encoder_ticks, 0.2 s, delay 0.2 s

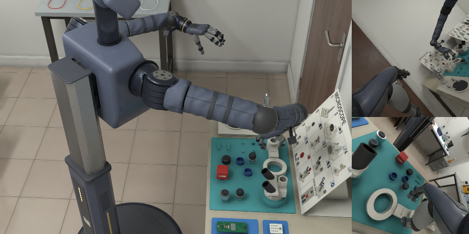R joints 75 60 -108 73 125 -63 -135, 492 -381 872, 29 1 -96, -59 79 -17, 49, tips 15 15 124, 24 79 125, 6 79 125, -10 40 66, -21 39 60. L joints 48 36 -48 70 128 -52 -81, 629 108 1031, 22 -61 -76, -19 74 -65, 96, tips 15 12 123, 21 -106 124, 4 -106 125, -13 -107 122, -28 -104 102. Torso joints 792. Base. Camera -678 -1184 2255, 48 57 -66, 75 -66 -3
2906,2727,822,2878,3475,1326,513,49,15,15,124,24,79,125,6,79,125,-10,40,66,-21,39,60,2599,2457,1502,2846,3503,1452,1121,96,15,12,123,21,-106,124,4,-106,125,-13,-107,122,-28,-104,102,792,0,0,2048

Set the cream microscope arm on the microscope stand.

2880,2683,825,2810,3471,1290,450,49,15,14,124,24,79,125,6,78,125,-10,40,65,-21,39,59,2599,2457,1502,2846,3503,1452,1121,96,15,12,123,21,-106,124,4,-106,125,-13,-107,122,-28,-104,102,792,0,0,2048
